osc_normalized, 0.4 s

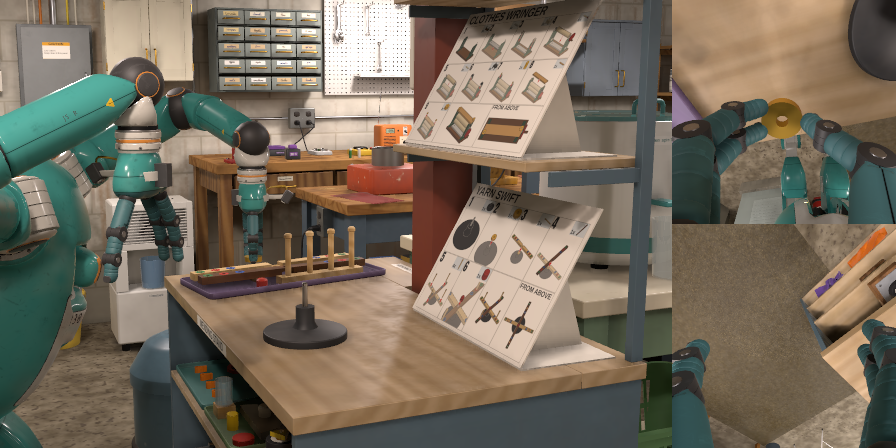R 288 -441 238, 0 -1 -100, 49 87 -1, 126, tips 0 -75 146, 12 74 147, -12 74 147. L 477 120 132, 0 1 -100, -8 -100 -1, 27, tips 0 23 145, 12 -21 146, -12 -22 146. Base. Camera 355 -1595 470, 17 97 -16, 99 -17 0

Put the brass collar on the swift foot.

[0.000, 0.000, 0.000, 0.000, 0.000, 0.000, -1.00, 0.000, 0.000, 0.000, 0.000, 0.000, 0.000, 0.000, 0.000, 0.000, 0.196, -0.520, 0.149, -0.007, 0.001, 0.094, 0.80, 0.000, 0.000, 0.000, 0.000, 0.000, 0.000, 0.000, 0.000, 0.000, 0.000, 0.000, 0.000]
